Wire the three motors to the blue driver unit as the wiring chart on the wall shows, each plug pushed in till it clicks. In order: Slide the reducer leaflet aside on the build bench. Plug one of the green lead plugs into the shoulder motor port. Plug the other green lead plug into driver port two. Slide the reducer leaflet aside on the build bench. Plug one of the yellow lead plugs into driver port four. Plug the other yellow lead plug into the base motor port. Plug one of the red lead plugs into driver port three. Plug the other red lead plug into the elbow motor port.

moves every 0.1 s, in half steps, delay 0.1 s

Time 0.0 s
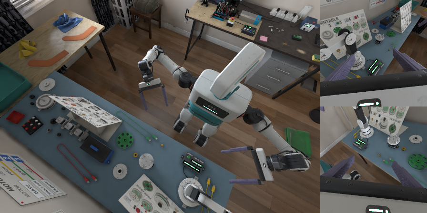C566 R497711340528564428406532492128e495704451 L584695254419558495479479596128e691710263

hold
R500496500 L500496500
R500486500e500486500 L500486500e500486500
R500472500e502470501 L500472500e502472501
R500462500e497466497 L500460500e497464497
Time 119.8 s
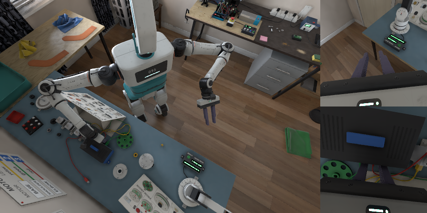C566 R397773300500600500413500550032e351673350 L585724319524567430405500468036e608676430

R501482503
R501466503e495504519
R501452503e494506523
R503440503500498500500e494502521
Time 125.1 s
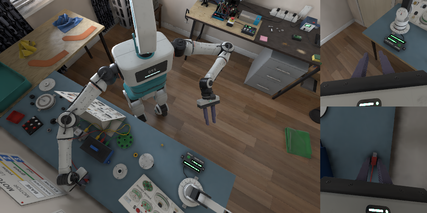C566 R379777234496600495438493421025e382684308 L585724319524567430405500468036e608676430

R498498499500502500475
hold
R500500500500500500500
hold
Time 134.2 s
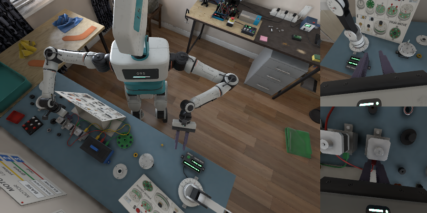C566 R325773344498600501413498550015e336674410 L532724279490567426401500513036e602678368

R490500481495500502500
R490500481494500504500
R487500478
R488500476
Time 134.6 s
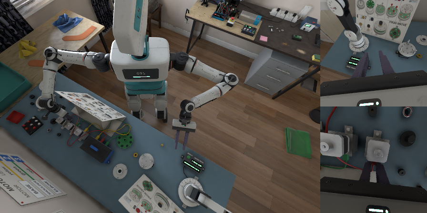C566 R324773343498600500413498550015e336675410 L533723279490567426401500513036e602678368

hold
R488500481
R493500489
R496500494
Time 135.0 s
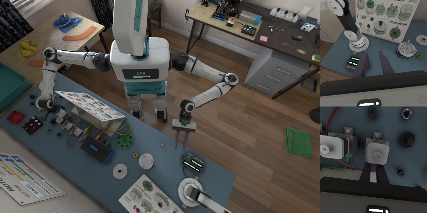C566 R324773342498600500413498550015e336675409 L532724279490567426401500513036e602678368

R499500497500500500500
R502498501503500499500
R503500503
R504500506
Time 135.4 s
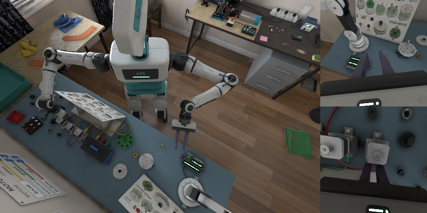C566 R324773342498600501413498550015e336674409 L532724279490567426401500513036e602678368

hold
hold
R503500503503500499517
hold
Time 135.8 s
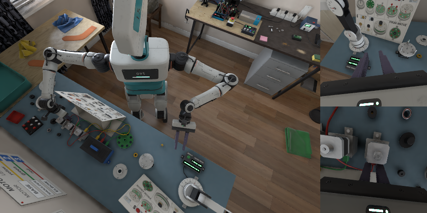C566 R324773342498600500413498550015e336674410 L532724278490567426401500513036e602678368

R501500503
hold
hold
hold
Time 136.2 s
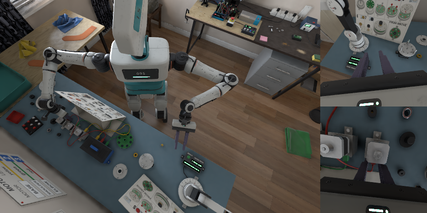C566 R324773342498600501413498550032e336674409 L532724279490567426401500513036e602678368

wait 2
R502490501
R501480503
R500466504
R502452505e505502525
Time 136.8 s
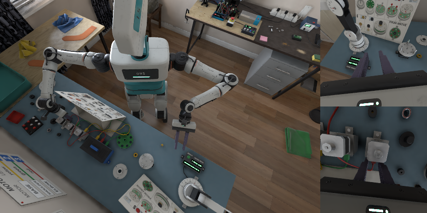C566 R324771342498600501413498550032e336674410 L532724279490567426401500513036e602678368

R503438503498500499500e506504530
R501428503497500501500e507506528
R499418502495502502500
R498412499492502504500
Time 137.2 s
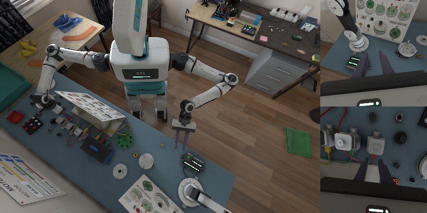C566 R325758343498600499413498550032e337675416 L532724279490567426401500513036e602677368

R496406499488502504500
R493404495485504507540e510508529
R492408493481506510540
R492412493478506513540
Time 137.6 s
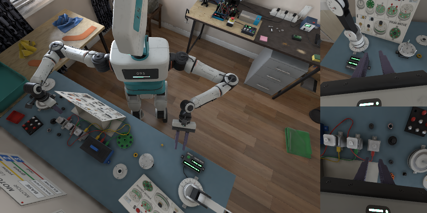C566 R324737343493599490415499552032e340676424 L532724279490567426401500513036e602677368

R493418495475504516540
R493422495472506517540e519518541
R493424495470506519529e520520533
R493424495471506521500e520520533
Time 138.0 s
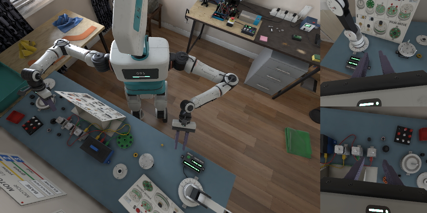C566 R322719342481594472417500556071e343678432 L532724279490567426401500513036e602678368

R493424495471506521500e518518526
R493424495471506519500
R493430495472504517500
R494440498477504515500
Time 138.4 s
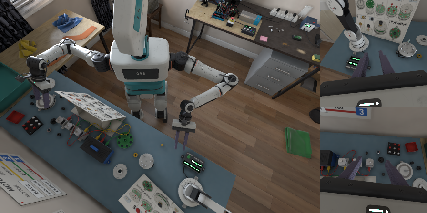C566 R321702341465581454420499560080e347682438 L532724279490567426401500513036e602678368

R496458499483502511500
R497474497489502507500
R498488499
R500496500
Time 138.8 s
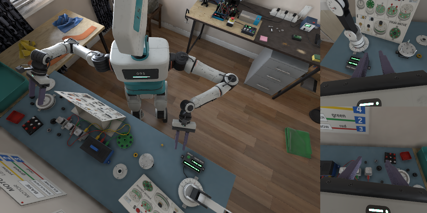C566 R320692340457571444421500562080e350684441 L532724279490567426401500513036e602678368

hold
hold
hold
hold
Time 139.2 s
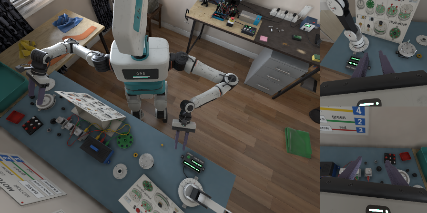C566 R320691340457571444421501562080e350684441 L532724279490567426401500513036e602678368

hold
hold
hold
hold
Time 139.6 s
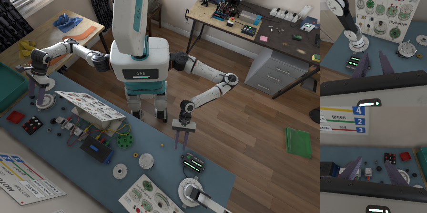C566 R320691340457571444421501562080e350684441 L532724279490567426401500513036e602678368

done
